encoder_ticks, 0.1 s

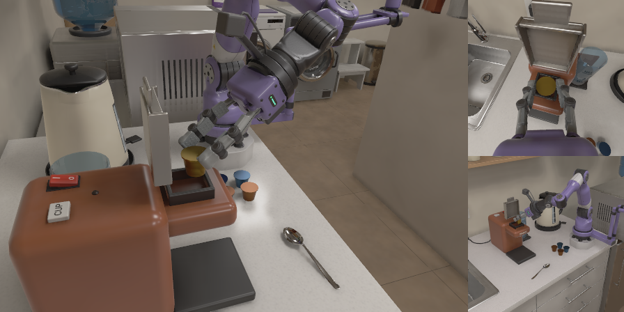R joints -14 17 100 71 30 -149, 344 -138 229, 23 -79 -57, -96 -28 0, 35. Camera 701 -224 439, -80 29 -52, 32 95 4
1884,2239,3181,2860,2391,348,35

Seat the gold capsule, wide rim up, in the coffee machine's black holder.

1902,2252,3192,2833,2374,373,33
